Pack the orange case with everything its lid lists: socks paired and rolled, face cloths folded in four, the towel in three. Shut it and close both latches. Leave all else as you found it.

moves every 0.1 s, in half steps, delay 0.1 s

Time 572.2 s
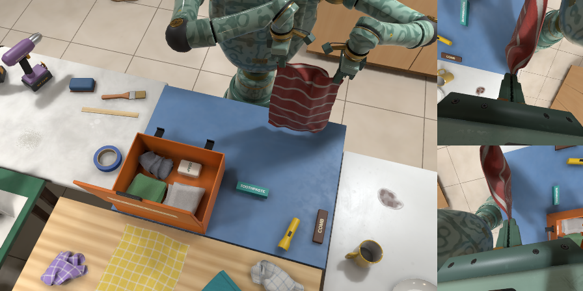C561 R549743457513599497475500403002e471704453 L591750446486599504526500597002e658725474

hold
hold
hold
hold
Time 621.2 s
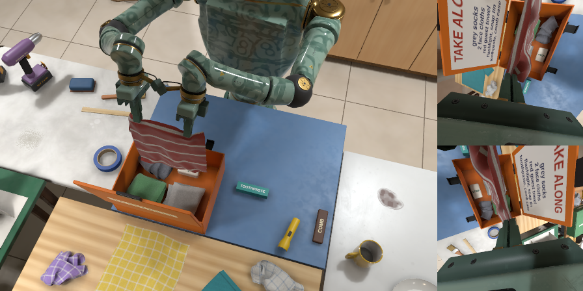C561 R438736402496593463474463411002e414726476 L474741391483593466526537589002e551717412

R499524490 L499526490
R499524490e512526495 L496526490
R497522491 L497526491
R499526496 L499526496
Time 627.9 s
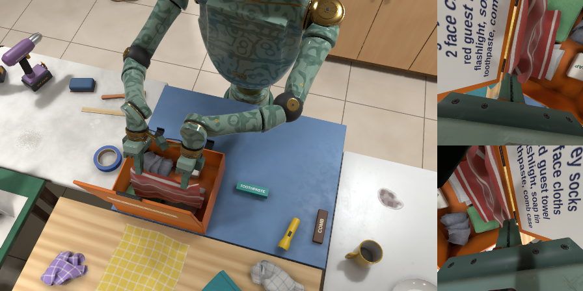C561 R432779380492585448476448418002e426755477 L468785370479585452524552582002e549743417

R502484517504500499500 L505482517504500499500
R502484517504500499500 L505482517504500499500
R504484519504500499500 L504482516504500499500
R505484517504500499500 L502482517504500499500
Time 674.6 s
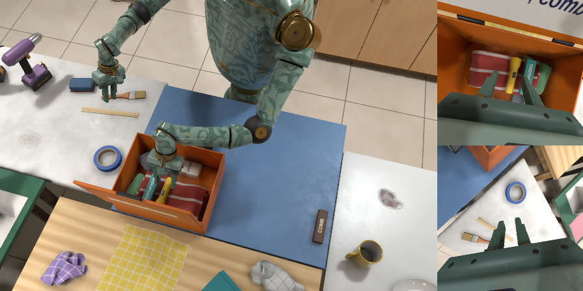C561 R394791460481594470436465432022e420764543 L449806381488593464405499531050e528764409

hold
L520490498499500499503
L555474492
L580464489e573504467
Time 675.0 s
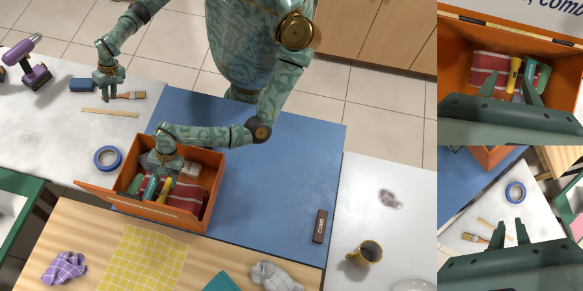C561 R394791460482594470436465432022e420764543 L451805380489593464405500531053e529764409

L587462488
L585470489501500499503
L582484492
L582496492
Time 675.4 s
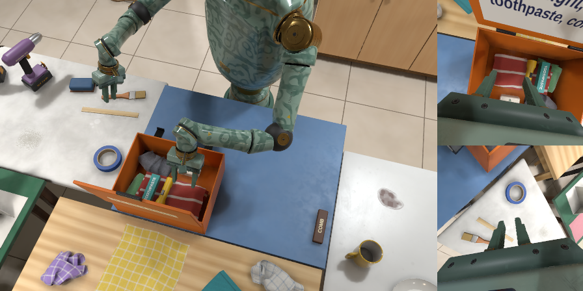C561 R394791460481594470436465432022e420764543 L469798378488592464405500531056e546764402

L584500490500498500500
L582502489
L581502490
L581500490501498499503
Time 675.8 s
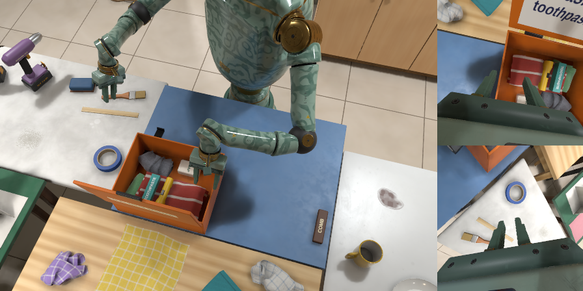C561 R394791460481594470436465432022e420764543 L487797376488592464405500530056e564763400

L581500490
L582500492
L582500492
L585502489
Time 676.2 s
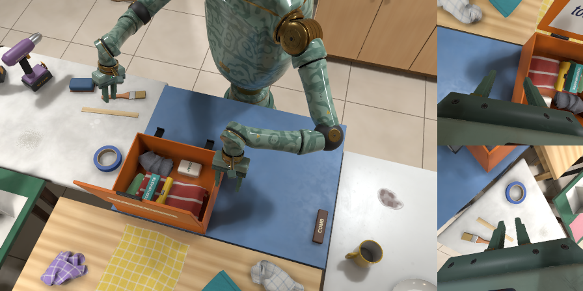C561 R394791460482594470436465432022e420764543 L505798374489593464404500529059e583756399

L592506488
L598510488
L599510489
L594510489
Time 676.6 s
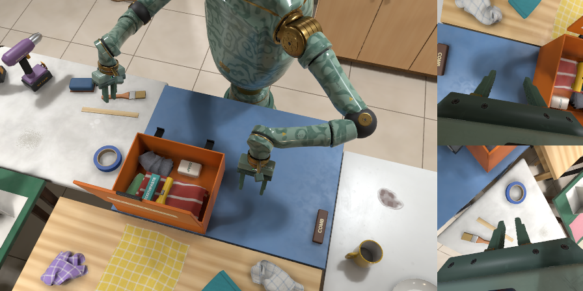C561 R394791460482594470436465432022e420764543 L526799371489593464404500529059e603737401

L594510489
L597508489
L600508487
L601510488
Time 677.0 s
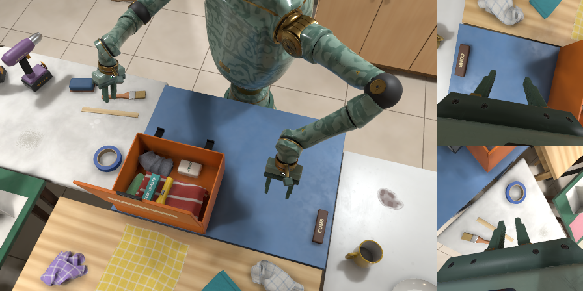C561 R394791460482594470436465432022e420764543 L547802368489593464404500529059e604700401

L601510488
L588514489
L574520491
L565524494
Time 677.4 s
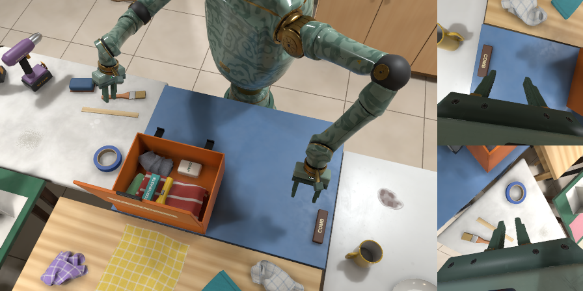C561 R394791460481594470436465432022e420764543 L569804365489593464404500529059e606691406

L562526494
L561524492
L562524494
L548520496
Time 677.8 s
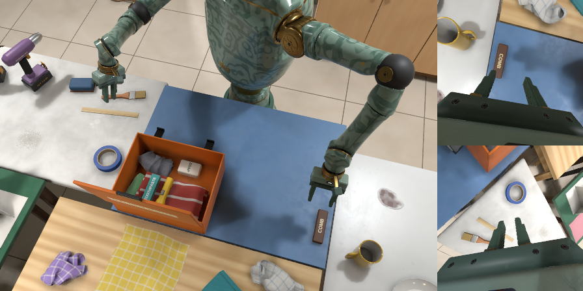C561 R394791460481594470436465432022e420764543 L583810364489593464404500529059e609694408

hold
hold
hold
hold
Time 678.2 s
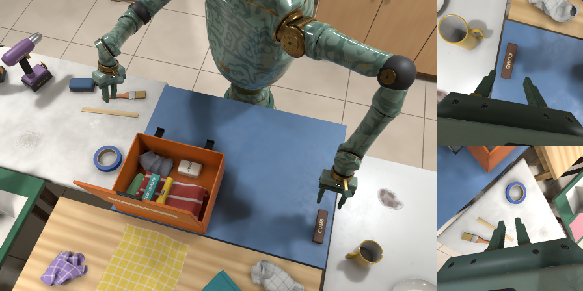C561 R394791460481594470436465432022e420764543 L589812363489593464404500529059e611696409

L498528489
L495556477
L495566474
L495564474500500500497
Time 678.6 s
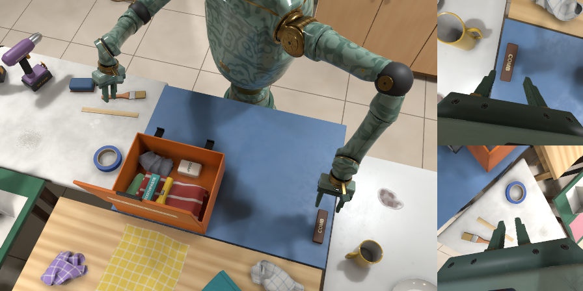C561 R394791460481594470436465432022e420764543 L588819361489593464404500529059e611702406

L495564474
L494562476
L495546480
L498530486499500499496
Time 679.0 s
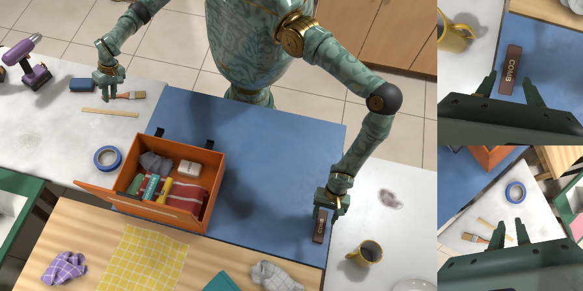C561 R394791460481594470436465432022e420764543 L587833355489593465404499529056e609717403

L496524490
L496522490
L499514493
hold
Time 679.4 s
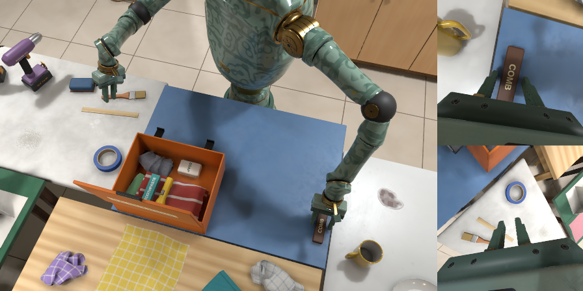C561 R394791460481594470436465432022e420764543 L586840353489593464404500529052e608725402

hold
hold
L500498500500500500497
hold
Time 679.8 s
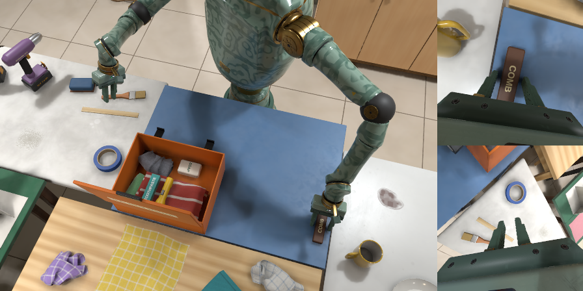C561 R394791460481594470436465432022e420764543 L586840352489593464404500529051e608725402

L500498500500500500497
hold
L500500503500500500497
hold
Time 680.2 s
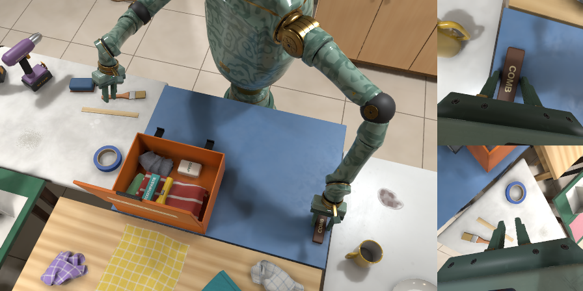C561 R394791460481594470436465432022e420764543 L586840352489593464404500529043e608725402

L500500500500500500497
hold
L500498500500500500497
hold
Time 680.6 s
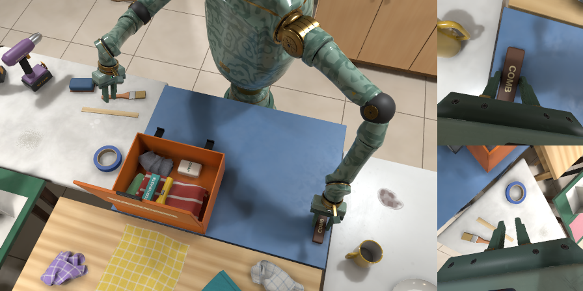C561 R394791460481594470436465432022e420764543 L586840352489593464404500529037e608725402

L501498501499500501497
hold
L500500500500500500497
L500500500
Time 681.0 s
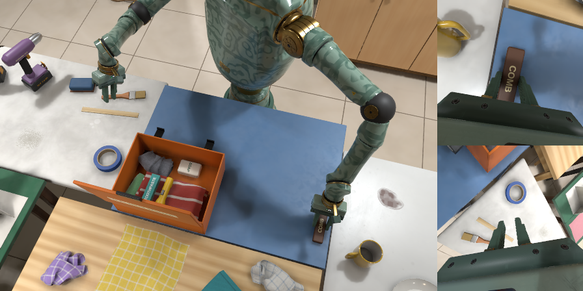C561 R394791460481594470436465432022e420764543 L586840352489593464404500529035e608725402

hold
hold
L496484501
L493470504
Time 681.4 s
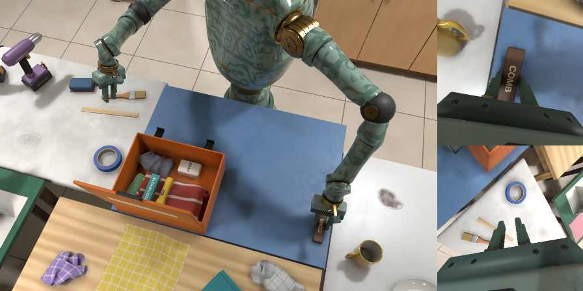C561 R394791460481594470436465432022e420764543 L586840352489593464404500529035e608725402

L490464504
L486462505
L471456507
L453452511
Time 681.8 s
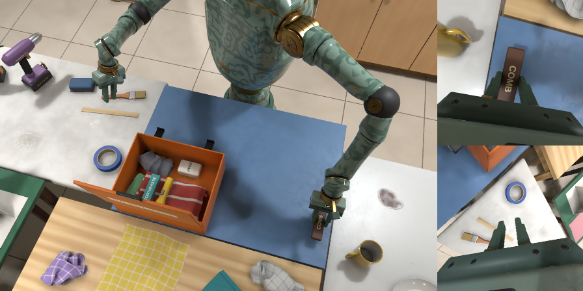C561 R394791460481594470436465432022e420764543 L583832353489593464404500529035e609718402

L444450514
L441450513
L441450513
L444450514
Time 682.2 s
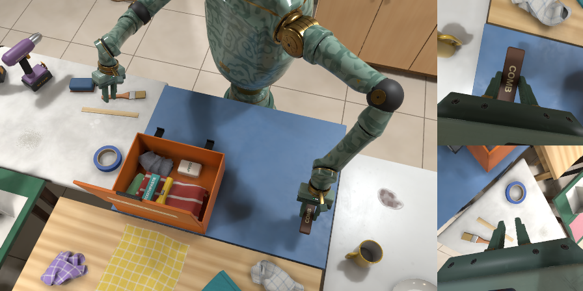C561 R394791460481594470436465432022e420764543 L571821356489593464404500529035e608711403

L444450514
L440450512
L430462513
L422472516
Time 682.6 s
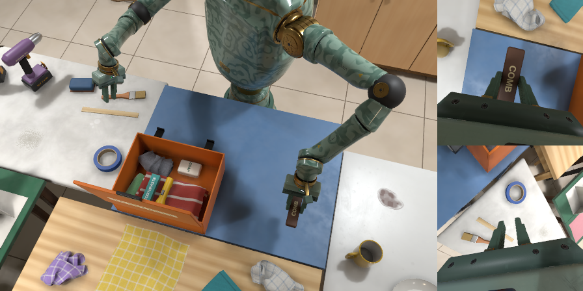C561 R394791460481594470436465432022e420764543 L557810359489593464404500529035e608707403

L417476517
L417478517
L417478517500502500500
L417476517
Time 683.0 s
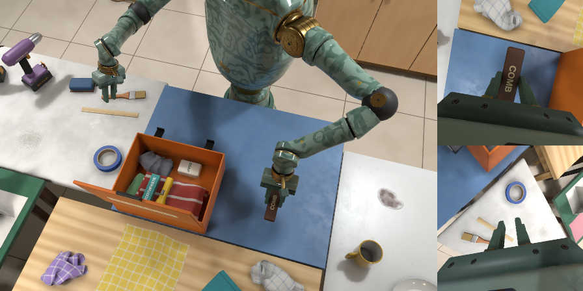C561 R394791460481594470436465432022e420764543 L539805362489593464404500529035e607718401

L419476515
L417478514
L417478514
L417480517
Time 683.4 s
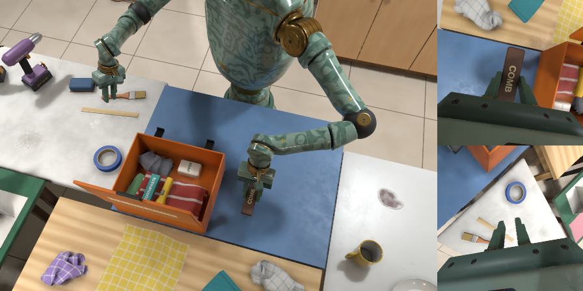C561 R394791460481594470436465432022e420764543 L520800366489593465405500530035e599739399

L417486517
L419494518
L420500517
L419500515
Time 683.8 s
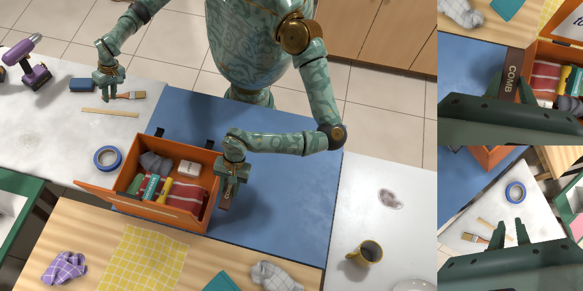C561 R394791460481594470436465432022e420764543 L501797369489593464405500530035e582753397

L419498515
L419498518
L419500518
L422502516
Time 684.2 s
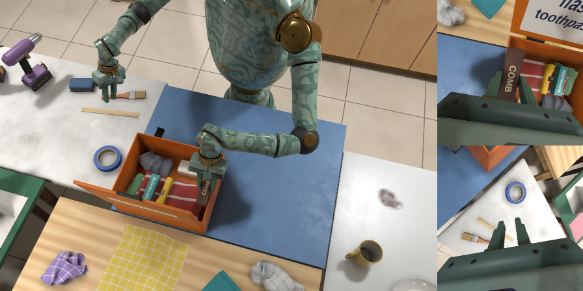C561 R394791460481594470436465432022e420764543 L483797373489593464405500530035e562759397

L432518514
L441536513
L446544512
L451546512
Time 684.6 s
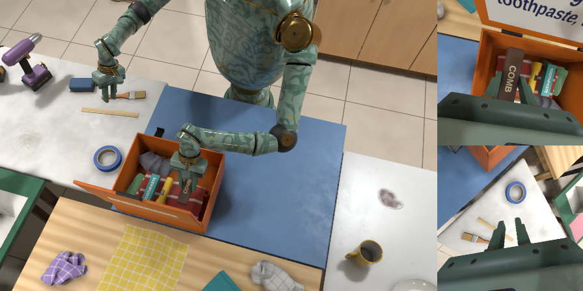C561 R394791460481594470436465432022e420764543 L468803376489593464405501530035e547762401

L469550507
L489556502
L499558501
L500558500
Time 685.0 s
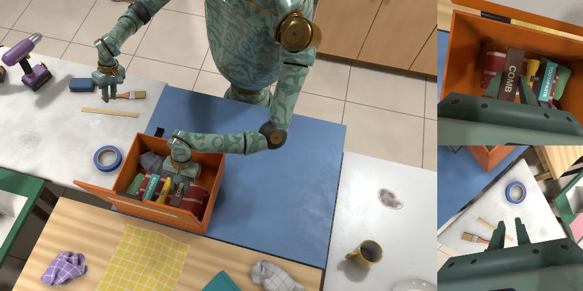C561 R394791460481594470436465432022e420764543 L462815377489593464405501530035e540766405

L499558501
L497556503
L499542501
L501528501
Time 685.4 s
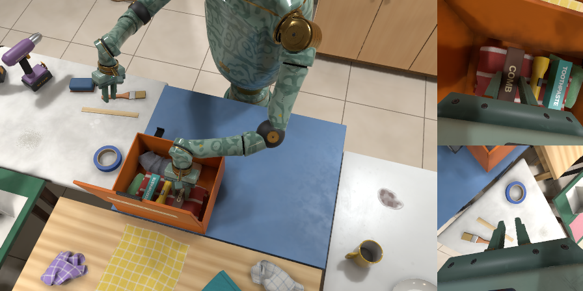C561 R394791460481594470436465432022e420764543 L461827377489593464405501530035e538769408

L501520501
L501518501
L500512500
L501504499
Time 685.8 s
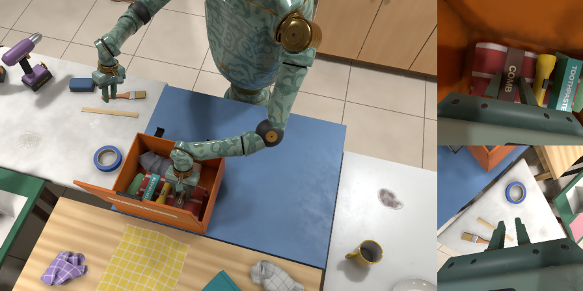C561 R394791460481594470436465432022e420764543 L461832378489593464405500530035e538770410

hold
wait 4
L500498500500500500515
hold
hold
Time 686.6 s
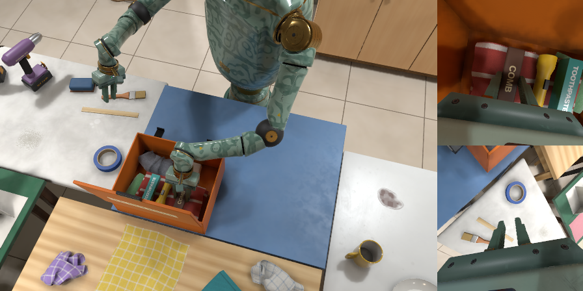C561 R394791460481594470436465432022e420764543 L461832377489593464405500530047e538770410

L501500501
L501490501e502492493
L501474501
L501462499
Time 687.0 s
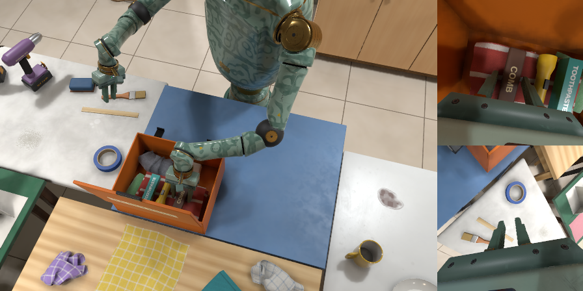C561 R394791460481594470436465432022e420764543 L461832377489593464405500530050e538770409

L500460500
L501452501
L503436500
L504424499
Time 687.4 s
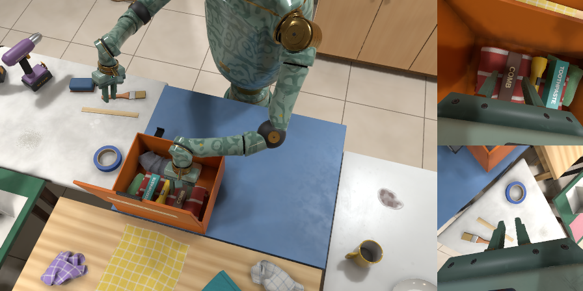C561 R394791460481594470436465432022e420764543 L461822377489593464405500530050e539768407

L504422499
L510428496500502503500
L516434494498506507500
L522438491495508510500
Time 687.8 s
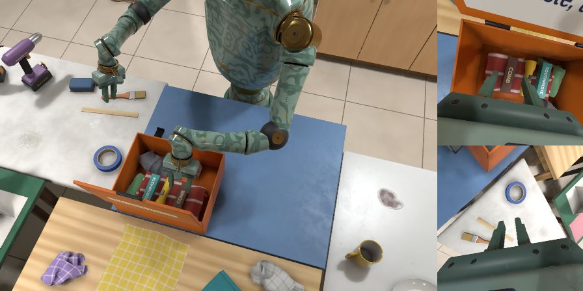C561 R394791460482594470436465432022e420764543 L462806377487592464405499531050e541764403

L524440491493510510500e543480476
L523440492494510511500
L522440491494510511500
L517454492496508507500
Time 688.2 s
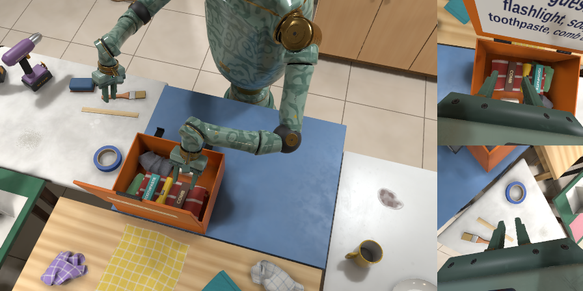C561 R394791460481594470436465432022e420764543 L467792375477589461408493538050e550760399

L509478497
L501496499500502500500
hold
hold
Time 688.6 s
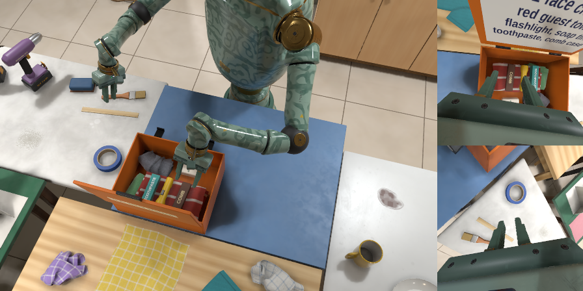C561 R394791460481594470436465432022e420764543 L469786374473588460410491542050e554758397

L515488489494508511497
L526474478489518521500
L533468474486522524500
L533468474486524524497
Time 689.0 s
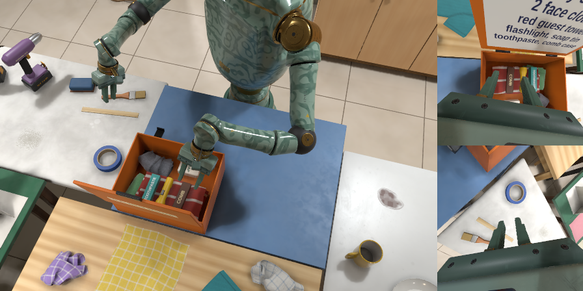C561 R394791460482594470436465432022e420764543 L472784371463584459414486548047e562757396

L531468474486524524500
L529468476485522525497
L531468477485522525500
L531466477486522524500
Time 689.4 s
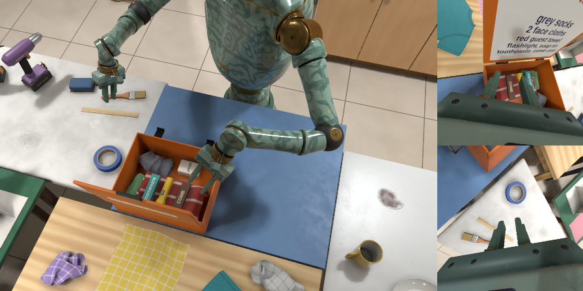C561 R394791460482594470436465432022e421764543 L479777365442570459427477565041e582752397

L524466475488522522500
L515466472488522522500
L514464471488524525500
L514466471488522522500
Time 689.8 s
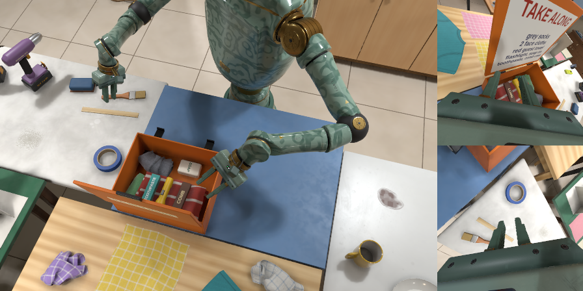C561 R394791460481594470436465432022e421764543 L485770360425555464444473578041e596742398

L514466474488520522500
L514470476489520521500
L514470474488518519500e508502506
L512468472488516519500
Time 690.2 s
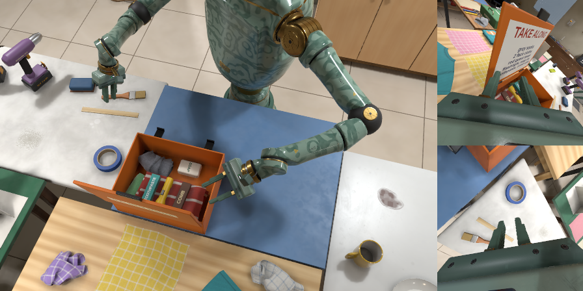C561 R394791460481594470436465432022e421764543 L488763354412539474462472588041e601733399

L511468471488518519500
L503464465488518519500e470576509
L496464463488518519500e453566500
L493462463489516518500
